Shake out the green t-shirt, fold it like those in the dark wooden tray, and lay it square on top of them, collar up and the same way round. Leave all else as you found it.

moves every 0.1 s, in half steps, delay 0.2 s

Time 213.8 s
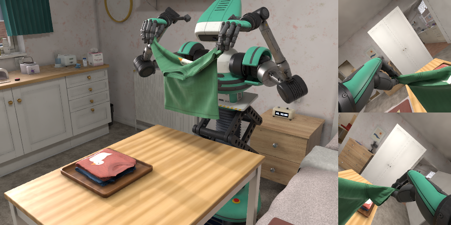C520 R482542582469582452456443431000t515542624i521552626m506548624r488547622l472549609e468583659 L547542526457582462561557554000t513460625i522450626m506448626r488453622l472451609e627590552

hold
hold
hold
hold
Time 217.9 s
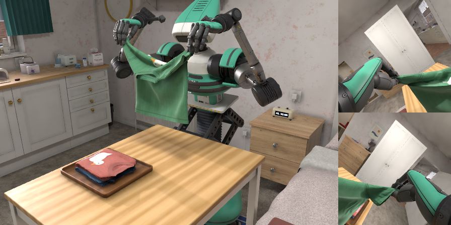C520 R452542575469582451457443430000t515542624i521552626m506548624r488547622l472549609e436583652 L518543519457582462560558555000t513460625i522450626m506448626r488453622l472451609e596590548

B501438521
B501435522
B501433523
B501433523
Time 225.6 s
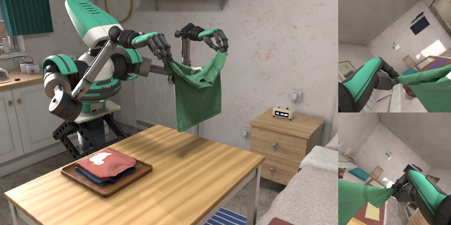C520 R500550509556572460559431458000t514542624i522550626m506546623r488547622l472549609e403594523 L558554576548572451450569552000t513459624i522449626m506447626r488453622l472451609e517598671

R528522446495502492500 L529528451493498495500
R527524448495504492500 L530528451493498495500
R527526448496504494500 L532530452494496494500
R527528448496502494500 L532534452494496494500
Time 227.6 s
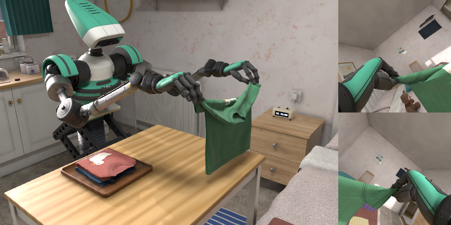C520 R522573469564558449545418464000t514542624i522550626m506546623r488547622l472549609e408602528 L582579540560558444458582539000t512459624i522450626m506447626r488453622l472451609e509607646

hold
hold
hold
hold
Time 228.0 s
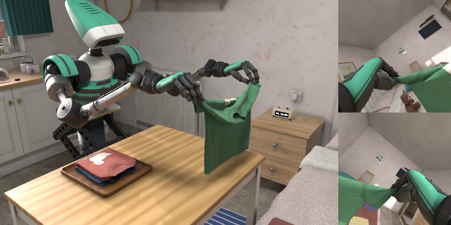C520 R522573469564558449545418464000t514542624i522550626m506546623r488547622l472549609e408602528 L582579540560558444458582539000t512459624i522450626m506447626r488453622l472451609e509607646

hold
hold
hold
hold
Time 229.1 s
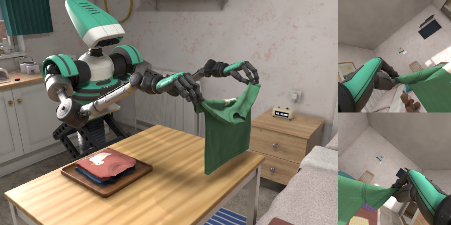C520 R522574470564558449545418464000t514542624i522550626m506546623r488547622l472549609e408603528 L582580540560558445458582540000t512459624i522450626m506447626r488453622l472451609e509607646

R483528513503498503500 L483528513503502503500
R477534515503498503500e467520492 L480534514
R474540520503498503500 L476538519503502503500
R470544523504498506500 L473542522505502504500
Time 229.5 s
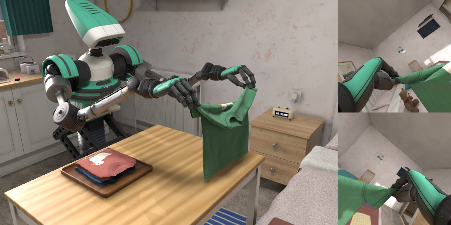C520 R518579472563559450547419463000t514542624i522550626m506546623r488547622l472549609e404606528 L579585542559559445457580541000t512459624i522450626m506447626r488453622l472451609e509610650

R469544527504496506500 L471542526505502504500
R469544527504498506500 L470542525504502506500
R468544529504498506500 L469542527506502506500
R466542528504498506500 L469540527506502506500
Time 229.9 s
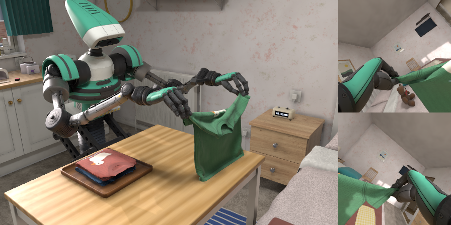C520 R512588477562563453550422462000t514542624i522550626m506546623r488547622l472549609e396612527 L574594547556562446455578543000t512459624i522450626m506447626r488453622l472451609e507616656

R464540528504498506500 L468540529507502505500
R466542528506498506500 L466540528506504506500
R466542530506498506500 L466538528506502506500
R466542530504498506500 L468538529506502506500
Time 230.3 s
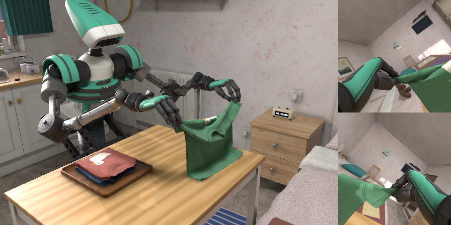C520 R505597483560566455553425460000t514542624i522550626m506546623r488547622l472549609e388617527 L567603552553567448453574547000t512459624i522450626m506447626r488453622l472451609e506622664

R466540530504498506500 L466538528506502506500e496510541
R464538528505498508500 L466538528508504507500
R466538530507496511500e456500497 L467538526510504508500
R466540530507496511500e458496498 L469538527510502508500
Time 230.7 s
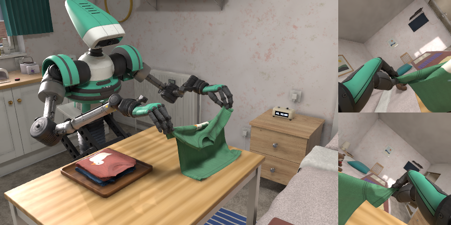C520 R498606489558570458557429459000t514542624i522550626m506546623r488547622l472549609e379621529 L560611558549571450450570551000t512459624i522450626m506447626r488453622l472451609e504625672

R465540532507496511500 L466538528510502508500
R465538532507498509500 L466538530509504510500
R465538532509498512500 L466536530509504510500
R465538532509496512500 L466536528510502508500
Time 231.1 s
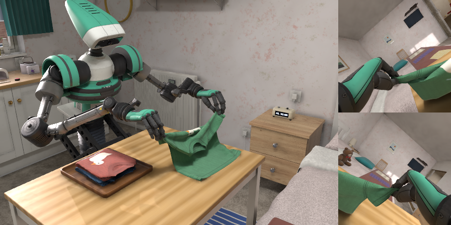C520 R491614495553576463563435457000t514542624i522550626m506546623r488547622l472549609e370622529 L553620564544577454448564557000t512459624i522450626m506447626r488453622l472451609e503627679

R465536532507496511500 L466536528510502508500
R465536532507498511500 L466536528509504510500
R466534535507498511500 L466534528509504510500
R464532536509496512500 L466536530510502508500
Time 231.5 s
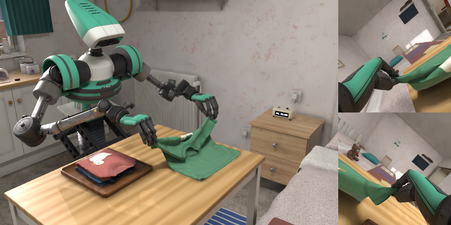C520 R484623502548582468568442455000t514542624i522551626m506546623r488547622l472549609e362622530 L546628571538582458445557561000t512459624i522450626m506447626r488453622l472451609e501627686

R466530536509496512500 L464536529512502509500
R466530536508498513500 L464534529511504510500
R465530538508498513500e473484499 L464534528511504510500
R466528541508498513500e473482499 L466534528512502509500
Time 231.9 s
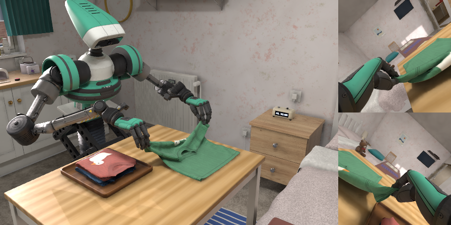C520 R476629510542587474573450454000t514543624i522551626m506547623r488547622l472549609e355620530 L539635577532587463443549566000t512459624i522449626m506447626r488453622l472451609e499627693

R469524538509498512500 L467530526512502509500
R473520533507498511500 L470526523510502508500
R477518528505498508500 L476522519508502507500
R483514524505498508500 L480518514506502506500e502492513
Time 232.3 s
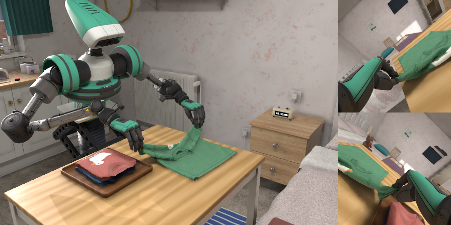C520 R469635518535591479578459452000t514543624i522551626m506547623r488547622l472549609e350618531 L532642583526592470441540571000t512459624i522449626m506446627r488453622l472451609e497626698

R487510519504498506500 L485512512
R491506514502498505500 L488510509503500503500
hold
hold
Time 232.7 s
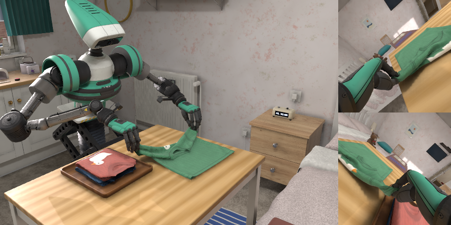C520 R466638523530594482580465452000t514543624i522551626m506547623r488547622l472549609e348617531 L528646586522594473441535572000t512459624i522449626m506446627r488453622l472451609e497625701

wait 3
Lt508463479i497521489m498511493r499497500l500498500
Lt505486493i499500499m498497497r499488501l498488502
Lt503516500i499481500m498481500r499477502l499476501
Lt504527501i499476500m500478500r500477500l500475500
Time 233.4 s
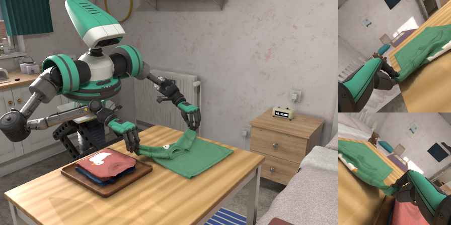C520 R465638523529594482581466452000t514543624i522551626m506547623r488547622l472549609e348616531 L527646586522594474440534573000t512459624i522449626m506446627r488452622l472451609e497625702

Lt504531501i499479499m500480500r501485499
Lt501517500i500486499m500491499r501491498l502492499
Lt500505500i500495499r501493499l501495499
Lt499499500
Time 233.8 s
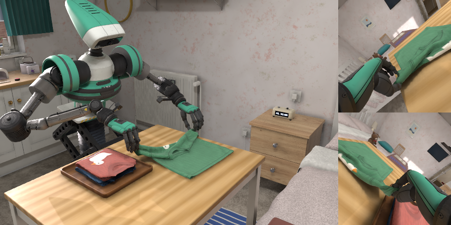C520 R465638523529594482581466452000t514543624i522551626m506547623r488547622l472549609e348616531 L527646586522594474440534573039t515480624i521427626m504424626r487428622l471425610e497625702

hold
hold
hold
hold
hold
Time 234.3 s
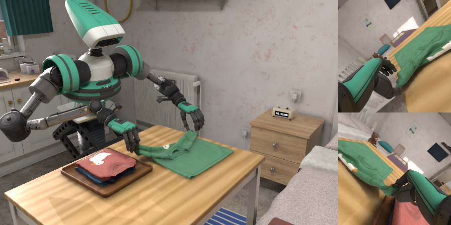C520 R465638523529594482581466452000t514543624i522551626m506547623r488547622l472549609e348616531 L527646586522594474440534573047t515484624i521422625m504422625r488421621l472420609e497625702

hold
L497498501502500501500
R499500502500498500500 L492494504504500501500
R497500501502496501500 L489488502505500504500
R497498501501494503500 L490480498504502506500
R500498500501494503500 L489472490506502506500
R499498502501492503500 L488462481508502507500
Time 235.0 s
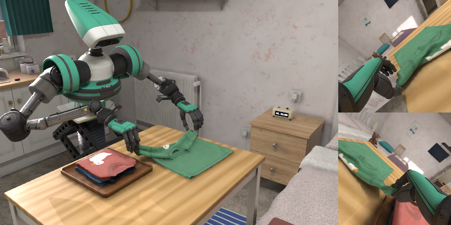C520 R465639523529594483581466453000t514543624i522551626m506547623r488547622l472549609e347616531 L526645587520595476440532573047t515484624i521422625m504422625r488421621l472420609e497624701

R499498502501490504500 L484454473512504509500
R499498502501488504500 L481452463514504509500
R499498502502486505500 L477462458512504509500
R497498501502486505500 L476478455510504508500
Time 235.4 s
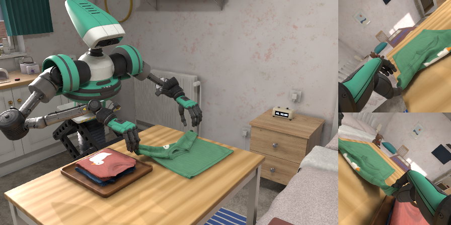C520 R465638524528595485585468457000t514543624i522551626m506547624r488547622l472549609e347614530 L523638583515597481440524576047t515484624i521422625m504422625r488421621l472420609e501624693

R497496501501486503500 L477492453508504507500
R499496502501486503500 L477498451508502507500
R499496502502486505500 L476502449508502507500
R499498502502486505500 L475504446507502505500
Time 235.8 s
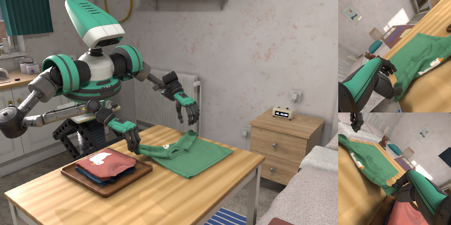C520 R465638524526596489590472466000t514543624i522551626m506547624r488547622l472549609e346611528 L518633575509599488441515579047t515484624i521422625m504422625r488421621l472420609e504625678

R499498502502486505500 L476506444507504505500
R499498502501488504500 L474506442507504505500
R499498504501488504500 L474508442506502506500
R497498503501488503500 L476510444504502506500
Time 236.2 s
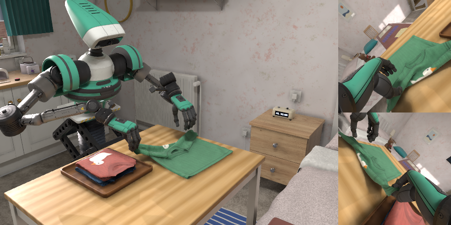C520 R464638525524597493593475474000t514543624i522551626m506547624r488547622l472549609e346609527 L513634564505600494442508581047t515484624i521422625m504422625r488421621l472420609e504625664

R497496501501490503500 L479510452505502504500
R499496502501492503500 L483510460
R499498502501494503500 L488508468502500501500
R499500502501496503500 L490508475501500503500
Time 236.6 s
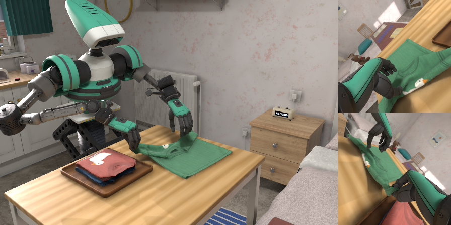C520 R464637525522597495596478482000t514543624i522551626m506547624r488547622l472549609e346607527 L508636553501600499443502582047t515484624i521422625m504422625r488421621l472420609e501623652

L493504485
R500498500500498500500
R500498500 L500500500500500500500
hold
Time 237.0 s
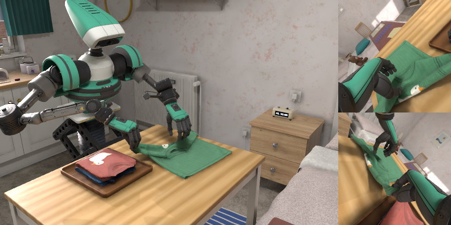C520 R464637525520598497597479485000t514543624i522551626m506547624r488547622l472549609e347607526 L506637547500600500444500583047t515484624i521422625m504422625r488421621l472420609e500623646

hold
L500498500
L498502499
L494510498500498500500
L489522496500496500500
L487530495500494500500
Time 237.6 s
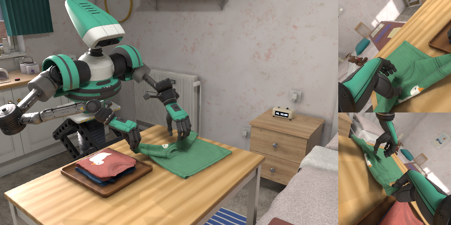C520 R464637525521598497597479485000t514543624i522551626m506547624r488547622l472549609e347607526 L506638547500600500444500583047t515484624i521422625m504422625r488421621l472420609e499623646

L487538495500494500500
L491540495500494500500e494510504
L497536497
L500528500
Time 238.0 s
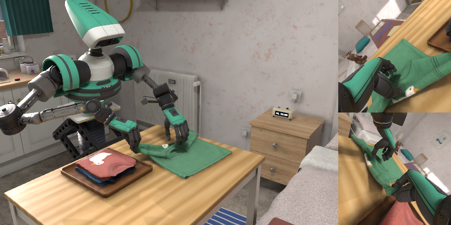C520 R464637525521598497597479485000t514543624i522551626m506547624r488547622l472549609e347607526 L503644546500600500441500580047t515484624i521422625m504422625r488421621l472420609e497625646

L499518502
L499508502
hold
hold
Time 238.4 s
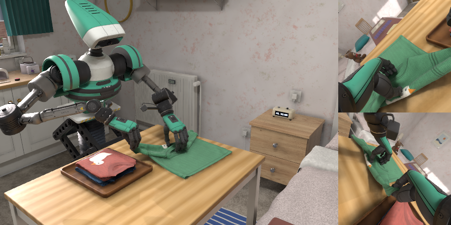C520 R464637525521598497597479485000t514543624i522551626m506547624r488547622l472549609e347607526 L503650546500600500439500580047t515484624i521422625m504422625r488421621l472420609e497627647

Lt500497500i500502500m500503500r500503500l500502500
Lt500495500i500504500m500505500r500505500l500505500
hold
Lt500496500i500504500m500505500r500505500l500505500
Lt500497500i500504500m500505500r500505500l500505500
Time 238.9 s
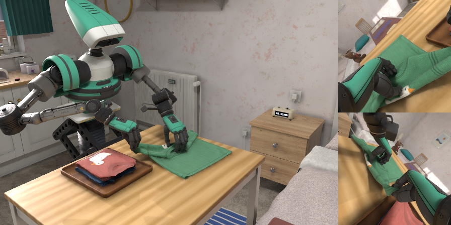C520 R464637525521598497597479485000t514543624i522551626m506547624r488547622l472549609e347607526 L503650546500600500439500580041t515481624i521425625m504425625r488425621l472423609e497627647

Lt500497500i500504500m500505500r500505500l500505500
Lt500497500i500504500m500505500r500505500l500505500
Lt500497500i500504500m500505500r500505500l500505500
Lt500497500m500505500r500505500l500505500
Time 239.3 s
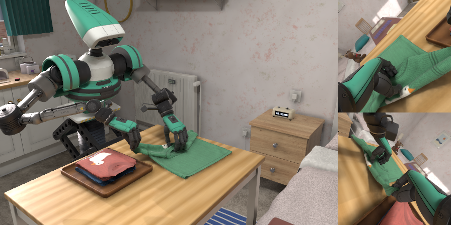C520 R464637525521598497597479485000t514543624i522551626m506547624r488547622l472549609e347607526 L503650546500600500439500580032t515478624i521429625m504431625r488431621l472429609e497627647

Lt500496500i500503500m500505500r500505500l501506500
Lt500496500i500503500m500505500r500505500l501506500
Lt500496500i500504500m500505500r500505500l500506500
Lt500496500m500505500r500505500l500505500
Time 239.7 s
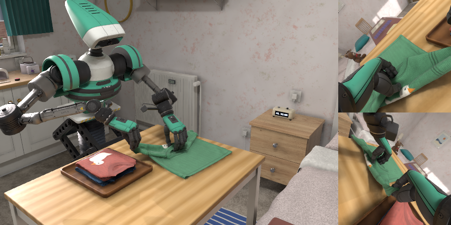C520 R464637525521598497597479485000t514543624i522551626m506547624r488547622l472549609e347607526 L503650546500600500439500580023t515474624i521433625m504437625r488437621l472436609e497627647

Lt500496500i500504500m500505500r500505500l500505500
Lt500496500i500504500m500505500r500505500l500506500
Lt500496500m500505500r500505500l500506500
Lt500495500i500504500m500505500r500505500l500506500
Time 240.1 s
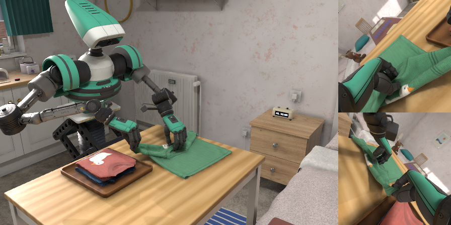C520 R464637525521598497597479485000t514543624i522551626m506547624r488547622l472549609e347607526 L503650546500600500439500580014t515469624i521438625m504443625r488443622l472442609e497627647

Lt500495500i500504500m500505500r500505500l500506500
Lt500495500i500504500m500506500r500505500
Lt500495500i500504500m500505499r500505500
Lt500494500i500504500m500504499
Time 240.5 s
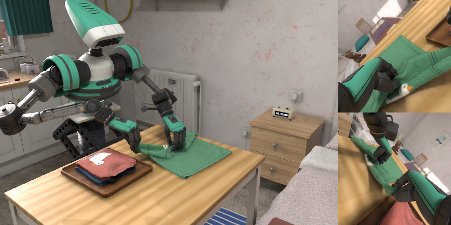C520 R464637525521598497597479485000t514543624i522551626m506547624r488547622l472549609e347607526 L503650546500600500439500580004t515465625i521442625m504449626r488449622l472450610e497627647

Lt500492499i500505500
Lt500494499i500506500
Lt500496499i500507499
Li500508498
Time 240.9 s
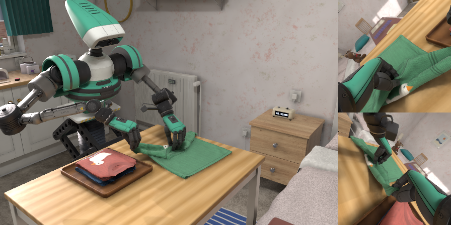C520 R464637525521598497597479485000t514543624i522551626m506547624r488547622l472549609e347607526 L503650546500600500439500580001t515464626i521445626m503450627r488453622l472452610e497627647

Lt502478493i499511496m501508497
Lt504463483i498518492m502512494
Lt507452472i497524487m502515491
hold
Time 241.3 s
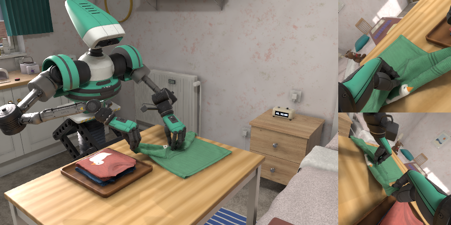C520 R464637525521598497597479485000t514543624i522551626m506547624r488547622l472549609e347607526 L503650546500600500439500580000t515463626i521448626m503450627r488453622l472452610e497627647

Lt505454473
hold
hold
hold
hold
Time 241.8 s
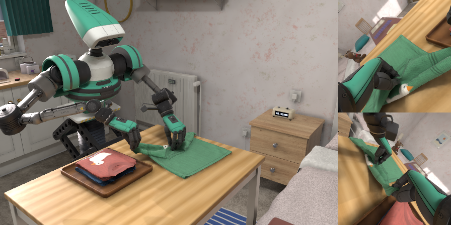C520 R464637525521598497597479485000t514543624i522551626m506547624r488547622l472549609e347607526 L503650546500600500439500580000t516461625i522447626m504449627r488453622l472452610e497627647

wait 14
L500494500
R499498502 L499488502498502499500
R497498503 L497480503498504499500
L495476507499506497500
R497500503 L495468509499506497500
R494500504 L494466511497508497500
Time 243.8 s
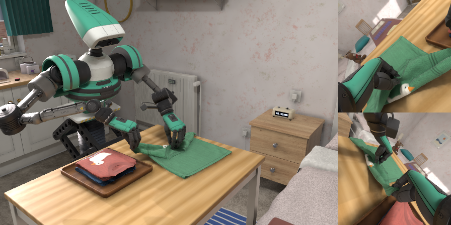C520 R464637526521598497597479485000t514543624i522551626m506547624r488547622l472549609e346607526 L503648546500600499441501580000t516461625i522447626m504449627r488453622l472452610e497626648

R494500504 L491466514496510499500
R492500505 L489470517496510499500
R492500505 L488478521496510499500
R494500506 L485486522495512496500
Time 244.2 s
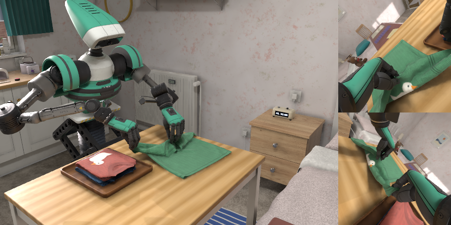C520 R463637526521598497597479485000t514543624i522551626m506547624r488547622l472549609e345606526 L501641548502600497445503584000t516461625i522447626m504449627r488453622l472452610e499625649

R494498506 L480492527495512496500
R494498504 L476494530494512498500
R494498504 L475496534494514498500
R494500506 L475496534494514498500
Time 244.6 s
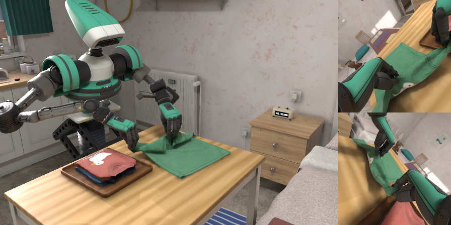C520 R461637527521598497597479485000t514543624i522551626m506547624r488547622l472549609e344605527 L498638552504600494452507587000t516460625i522446626m504449627r488453622l472452610e500626654

R492500505 L473498535495514496500
R492500505 L473498533495512496500
R494498504 L476502532494512498500e504502542
R494498504 L478506530494510500500e503502544
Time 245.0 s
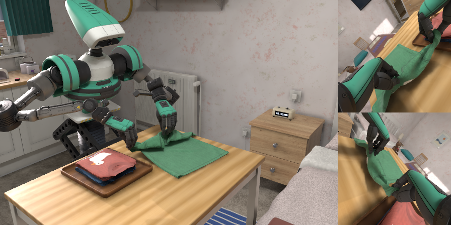C520 R460637528521598497597479485000t514543624i522551626m506547624r488547622l472549609e342603527 L493637559505599489461512591000t516460625i522447626m504450627r488453622l472452610e500628662

R494500506 L479514529494510498500
R494500506 L478520526496510499500
R494500504 L480524525496510499500
R494500504 L484524522496508499500
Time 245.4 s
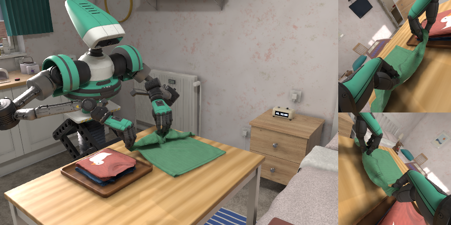C520 R459637529521598497597479485000t514543624i522551626m506547624r488547622l472549609e341602527 L488639565505599484468517593000t516460625i522447626m504450627r488453622l472452610e501629671

R494500504 L485522518496506499500
L486518514498506499500
R497498501 L492514510498504499500
L495510507
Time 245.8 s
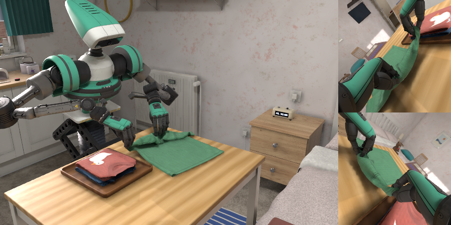C520 R458637530521598497597479485000t514543624i522551626m506547624r488547622l472549609e340600527 L485644569505598481474520594000t516460625i522446626m504450627r488453622l472452610e499631679

L497506503500502500500
hold
hold
hold
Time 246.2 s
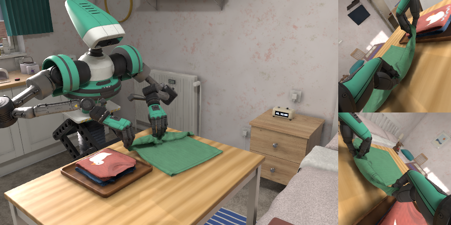C520 R457637530521598497597479485000t514543624i522551626m506547624r488547622l472549609e340600527 L483646571505598480476520595000t516460625i522446626m504450627r488453622l472452610e498631682

Lt504461478i497523489m501513492r499498500l500498500
Lt502481491i498506497m500500497r499489501l498490501
Lt499507499i499489500m499486498r500484501l498481501
Lt499517500i500488499m499483499r500483500l500482500
Lt498521500i500485498m500483498r501489499l502486499
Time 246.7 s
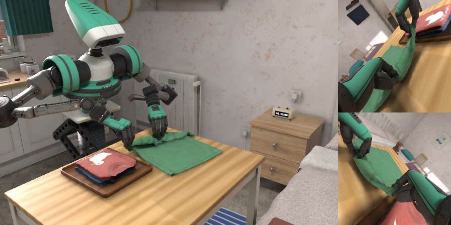C520 R457637530521598497597479485000t514543624i522551626m506547624r488547622l472549609e340600527 L483646571505598481476520595000t516459624i521444627m505446627r487447622l471446610e499631682

Lt499515501m500491500r500491499
Lt500505500i500495500m500497500l501496499
Lt501500500i500500501
Lt500498500m500501500
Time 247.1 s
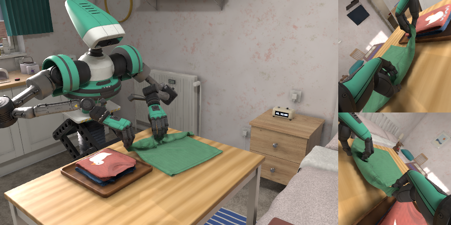C520 R457637530521598497597479485000t514543624i522551626m506547624r488547622l472549609e340600527 L483646571505598481476520595034t515478624i521429625m504429625r488432621l472429609e499631682

hold
L499498502
L496498505
L492500510498502499500
L491500514
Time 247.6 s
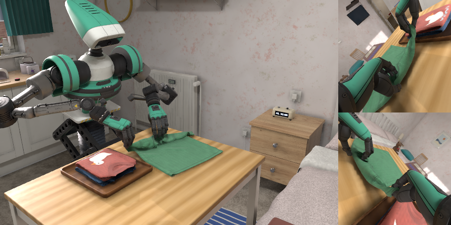C520 R457637530521598497597479485000t514543624i522551626m506547624r488547622l472549609e340600527 L483646571505598481476520595031t515476624i521430626m504430625r487430621l472428609e499631682

L489500517500504500500
L489496519500506500500
L487494525500508500500
L485490531500508500500
